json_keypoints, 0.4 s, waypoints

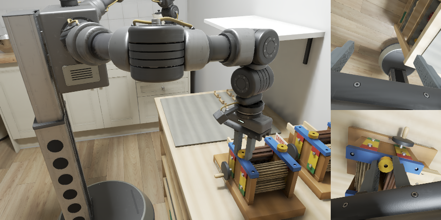R 423 -597 154, -1 0 -100, -32 95 0, 24. L 552 310 220, 0 0 -100, 0 -100 0, 110. Base. Camera 68 -1049 575, 27 85 -46, 95 -32 -5
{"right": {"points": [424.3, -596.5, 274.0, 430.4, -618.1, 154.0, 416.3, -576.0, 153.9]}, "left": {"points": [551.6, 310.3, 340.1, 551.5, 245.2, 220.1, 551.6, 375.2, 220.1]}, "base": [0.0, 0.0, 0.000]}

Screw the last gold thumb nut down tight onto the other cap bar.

{"right": {"points": [424.6, -596.7, 273.8, 432.8, -624.9, 153.8, 414.5, -569.4, 153.8]}, "left": {"points": [551.7, 310.3, 340.1, 551.6, 245.3, 220.1, 551.6, 375.3, 220.0]}}
